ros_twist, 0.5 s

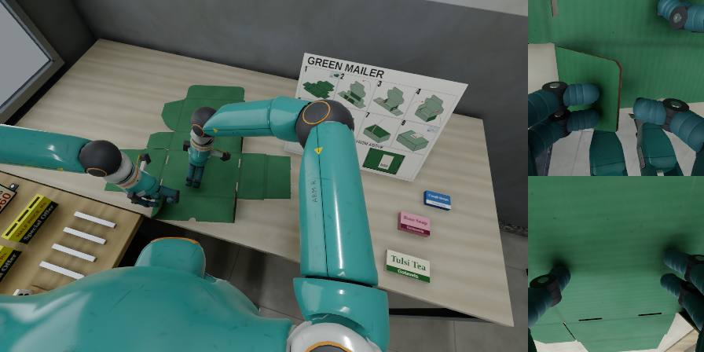R 467 81 21, -4 31 -95, -100 -2 4, 80, tips 0 -49 145, 12 49 146, -12 48 147. L 344 138 49, 2 -21 -98, 3 -98 21, 26, tips 0 22 129, 12 -21 130, -12 -21 130. Base. Camera 99 -154 706, 47 3 -88, 8 -100 1

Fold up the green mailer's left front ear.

right_twist: {linear: {x: 0.000, y: 0.000, z: 0.000}, angular: {x: 0.00, y: 0.00, z: 0.00}}
right_gripper: {position: 0.065}
right_thumb: {thumb_x: 0.000, thumb_y: 0.000, thumb_z: 0.000}
right_index: {index_x: 0.000, index_y: -0.002, index_z: 0.002}
right_middle: {middle_x: 0.000, middle_y: 0.000, middle_z: 0.000}
left_twist: {linear: {x: -0.111, y: 0.060, z: -0.006}, angular: {x: 0.17, y: 0.35, z: -0.02}}
left_gripper: {position: 0.026}
left_thumb: {thumb_x: 0.000, thumb_y: 0.000, thumb_z: 0.000}
left_index: {index_x: 0.000, index_y: 0.000, index_z: 0.000}
left_middle: {middle_x: 0.000, middle_y: 0.000, middle_z: 0.000}
cmd_vel: {linear: {x: 0.000, y: 0.000}, angular: {z: 0.000}}
